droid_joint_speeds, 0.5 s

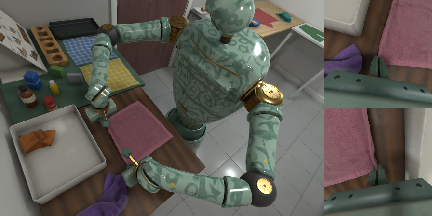R joints 95 28 -96 87 -125 99 -60, 544 -138 23, -5 -2 -100, 100 -2 -4, 3. L joints 92 37 -95 88 121 -67 -28, 559 103 30, 0 -48 -88, -100 0 0, 3. Torso joints 229. Base. Camera 714 263 716, -51 -37 -78, -76 62 21

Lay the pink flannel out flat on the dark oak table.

[0.05, 0.00, 0.00, -0.05, 0.03, 0.03, -0.07, 0.73, 0.02, -0.01, 0.04, -0.07, 0.09, -0.07, -0.05, 0.73, 0.000, 0.000, 0.000, 0.000]
